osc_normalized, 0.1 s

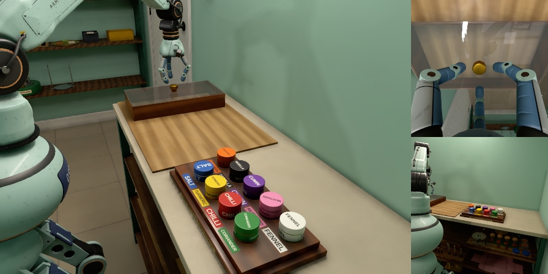R 496 361 127, 1 0 -100, -85 53 0, 58, tips 0 -37 146, 32 18 147, -32 19 147. Base. Camera 136 -768 494, 36 81 -47, 91 -40 0

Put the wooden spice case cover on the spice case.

[0.008, -0.002, -0.073, 0.000, 0.000, 0.000, 0.51, 0.000, 0.023, 0.000, -0.021, -0.011, 0.000, 0.021, -0.011, 0.000, 0.000, 0.000, 0.000]
